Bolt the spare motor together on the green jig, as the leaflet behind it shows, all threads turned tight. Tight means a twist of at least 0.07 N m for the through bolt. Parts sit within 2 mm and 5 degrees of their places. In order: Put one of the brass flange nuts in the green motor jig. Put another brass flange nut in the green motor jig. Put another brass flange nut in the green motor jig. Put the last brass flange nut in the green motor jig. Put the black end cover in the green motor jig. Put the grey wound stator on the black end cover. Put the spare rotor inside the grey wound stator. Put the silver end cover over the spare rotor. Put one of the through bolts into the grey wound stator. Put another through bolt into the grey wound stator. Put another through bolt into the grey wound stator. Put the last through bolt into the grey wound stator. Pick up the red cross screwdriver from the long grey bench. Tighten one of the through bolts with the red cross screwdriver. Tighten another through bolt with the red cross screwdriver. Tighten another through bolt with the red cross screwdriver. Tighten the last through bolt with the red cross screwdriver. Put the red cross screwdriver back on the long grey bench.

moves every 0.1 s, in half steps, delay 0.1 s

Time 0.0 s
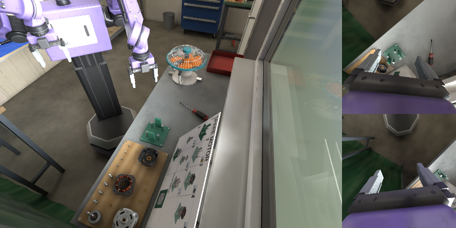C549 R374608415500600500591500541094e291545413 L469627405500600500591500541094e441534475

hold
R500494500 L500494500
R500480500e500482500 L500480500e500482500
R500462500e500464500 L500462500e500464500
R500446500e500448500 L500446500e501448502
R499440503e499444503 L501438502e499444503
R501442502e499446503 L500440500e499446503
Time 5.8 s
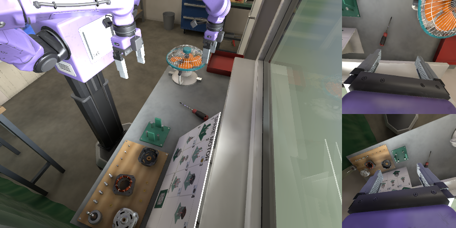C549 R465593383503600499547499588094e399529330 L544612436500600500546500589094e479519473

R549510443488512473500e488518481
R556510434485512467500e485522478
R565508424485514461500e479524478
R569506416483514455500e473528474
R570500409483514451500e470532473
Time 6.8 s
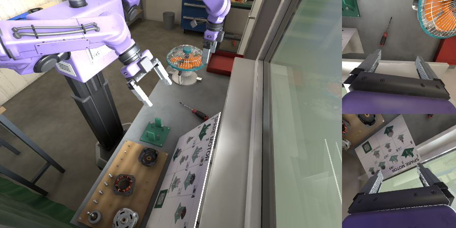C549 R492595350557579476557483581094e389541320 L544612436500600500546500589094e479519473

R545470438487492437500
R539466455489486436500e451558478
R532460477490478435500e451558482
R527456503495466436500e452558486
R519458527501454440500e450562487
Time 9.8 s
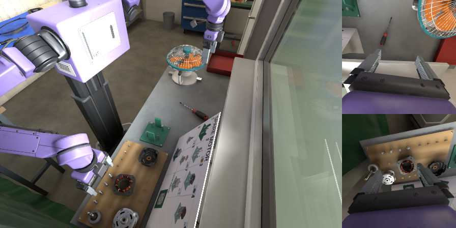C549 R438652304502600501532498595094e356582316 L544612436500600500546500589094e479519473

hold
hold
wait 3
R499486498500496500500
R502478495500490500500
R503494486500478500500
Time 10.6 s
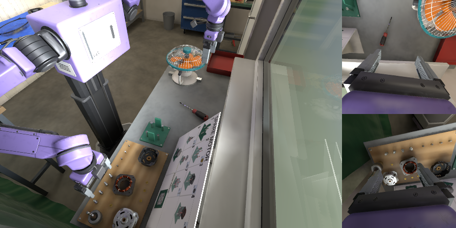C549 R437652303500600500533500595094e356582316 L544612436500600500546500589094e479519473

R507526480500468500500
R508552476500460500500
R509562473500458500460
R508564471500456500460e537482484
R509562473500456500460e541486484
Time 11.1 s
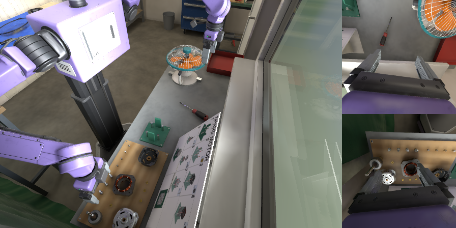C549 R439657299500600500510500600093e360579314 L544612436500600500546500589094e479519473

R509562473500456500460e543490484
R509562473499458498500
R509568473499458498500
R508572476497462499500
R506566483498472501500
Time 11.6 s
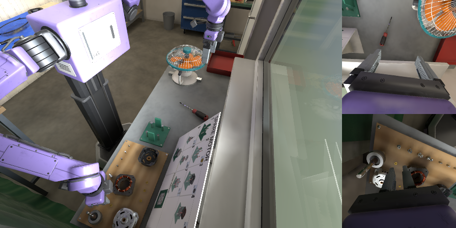C549 R440672293500600501477499597022e370576311 L544612436500600500546500589094e479519473

R503554492
R501532497500494500500
R498514501
hold
hold
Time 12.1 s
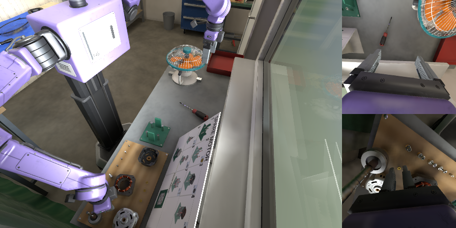C549 R441682290499600500465499594022e378576310 L544612436500600500546500589094e479519473

hold
hold
hold
hold
R503502501500494500496
R503504501499486498500
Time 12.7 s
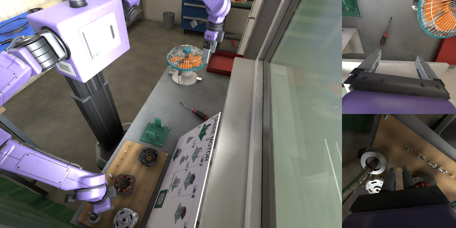C549 R441682290499600500465500594022e377576310 L544612436500600500546500589094e479519473

R505506502499476498500
R506508504500470500500
R503516503500476500500
R503522503500484500500
R501518502
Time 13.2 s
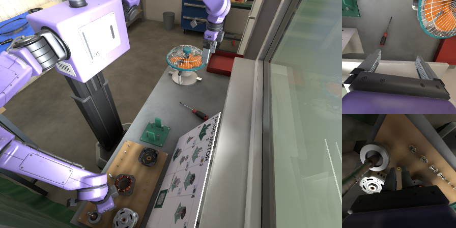C549 R442684291500600500450500586018e379577310 L544612436500600500546500589094e479519473

hold
hold
hold
R498500501500500500482
hold
hold
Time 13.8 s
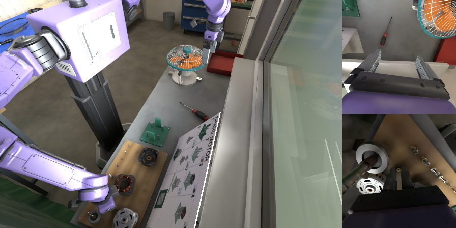C549 R442686291500600500448500585009e380577310 L544612436500600500546500589094e479519473

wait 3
R500478500
R503454503
R511424517500504500500
R521412539500508500500e463486505
R538422567500514500500e488486502
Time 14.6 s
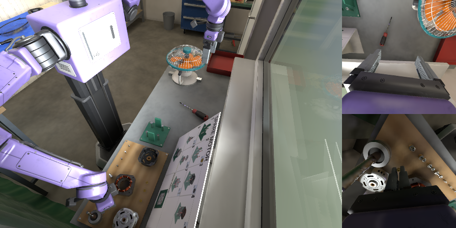C549 R443680292500600500448500586009e377576310 L544612436500600500546500589094e479519473

R554446591501518502500e521482499
R564468606501520502500e545476496
R568478613503522501500
R567482614502522499500
R565484614502522499500
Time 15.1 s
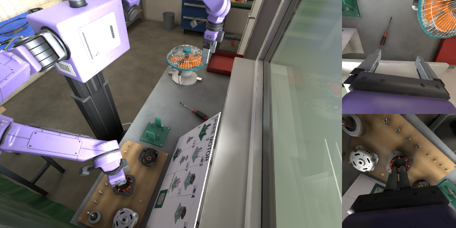C549 R454668310500600500460500592009e381571310 L544612436500600500546500589094e479519473

R565484614500522500500e589472509
R565484614500522500500e596476515
R567484616502522499500
R567482614502522499500
R567482614502522499500e599478535
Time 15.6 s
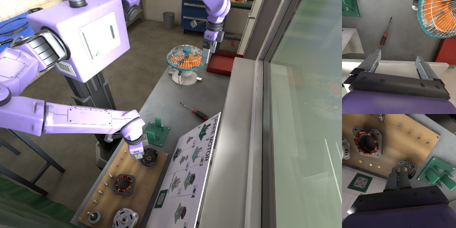C549 R468664336499600499476500597009e401565313 L544612436500600500546500589094e479519473

R564486613500522500500
R566498612502522499500
R561516605501520497500e598502555
R547544579501516497500e579522545
R527564548e556540530
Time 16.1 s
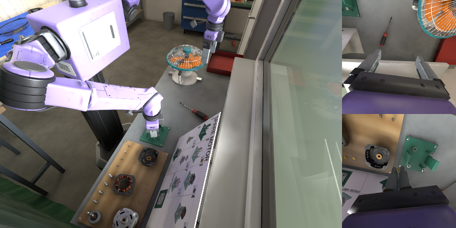C549 R482663360499600500492500600009e423561323 L544612436500600500546500589094e479518473

R512562519
R503548503
R499526498
R499512498500500500500
hold
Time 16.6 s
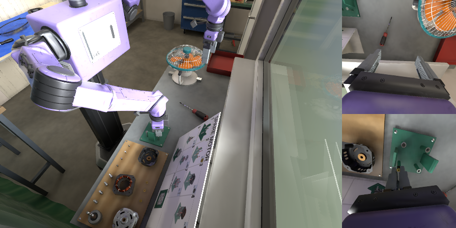C549 R485674366500600500496500600009e431568327 L544612436500600500546500589094e479518473

hold
hold
hold
hold
hold
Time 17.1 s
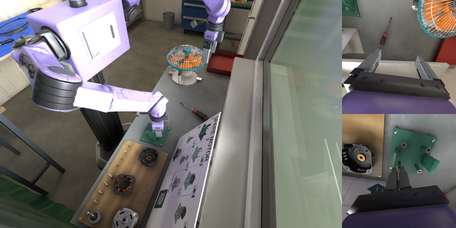C549 R485674366500600500497500600009e431568327 L544612436500600500546500589094e479518473

hold
R501502502
R499504503
R499506503
R500506500
R500506500
R500506500
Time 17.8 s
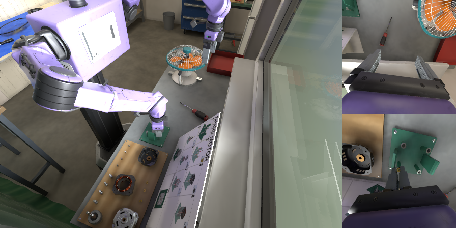C549 R485675367500600500497500600009e432568328 L544612436500600500546500589094e479518473

hold
hold
hold
R500500500500500500510
R500500500500500500506
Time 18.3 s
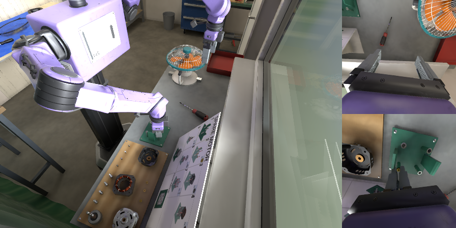C549 R485676367500600500497500600009e432569328 L544612436500600500546500589094e479518473

hold
hold
R500496500
R500478500
R499454498
R496422491e472458487
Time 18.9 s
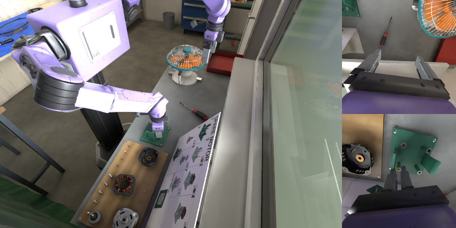C549 R485675367500600500497500600015e432568328 L544612436500600500546500589094e479518473

R491408476e453452477
R481430443e438468466
R470468411500502500500e429488459
R464508388e427512455
R462528382500502500507e431524460
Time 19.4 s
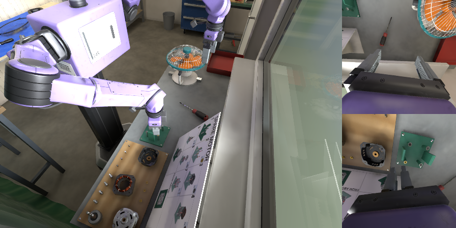C549 R483661358500600500497500600015e422560322 L544612436500600500546500589094e479519473

R461538380e435530465
R462540382498502501500e439532470
R462538382e443530474
R462540384e447530479
R464546388e458534484
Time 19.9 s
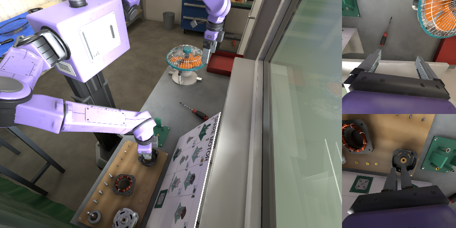C549 R475668332500600500498500600015e407566314 L544612436500600500546500589094e479518473

R466552399500502500500
R475552428
R487548460
R497532486
R499514498
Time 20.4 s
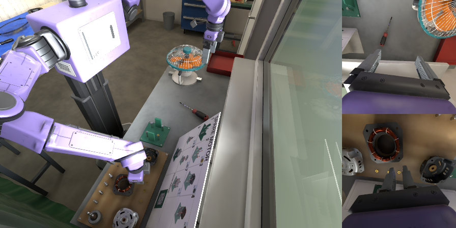C549 R469678313500600501499499600022e402573312 L544612436500600500546500589094e479518473

R500502500
hold
hold
hold
hold
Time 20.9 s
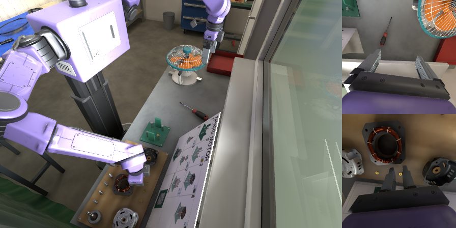C549 R469680312500600500499500600022e402574312 L544612436500600500546500589094e479518473

hold
R511504500500506500496
R522508500500514500500
R536514499500522500500
R542518499500526500500
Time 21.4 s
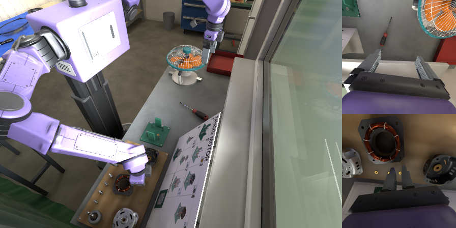C549 R471681313500600500504500600018e404574312 L544612436500600500546500589094e479518473

R534522500500522500500
R519524499498514501500
R508518499
hold
hold
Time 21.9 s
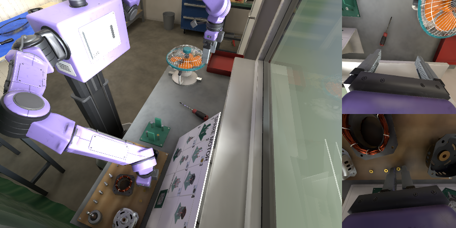C549 R476686312499600500516500599018e412577315 L544612436500600500546500589094e479518473

hold
R500500500500500500482
hold
hold
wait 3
R499478503
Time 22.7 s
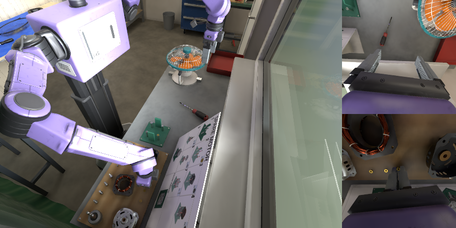C549 R476686312500600500516500599009e412577315 L544612436500600500546500589094e479518473

R502458510e481478494
R507440536500504500500e486466497
R515440567500510500500e499462503
R522450597500514500500e521464511
R526466614500516500500
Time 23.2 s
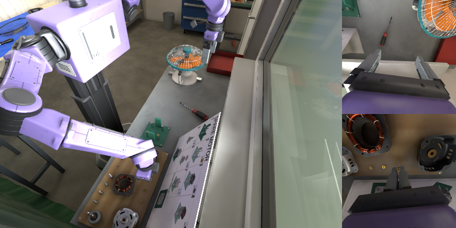C549 R477677317500600500518500598009e410572314 L544612436500600500546500589094e479519473

R527478622503516501500
R528480624503518501500e557474532
R528480624502518499500e558476536
R528480624500518500500e563476542
R528480624500516500500e565478548
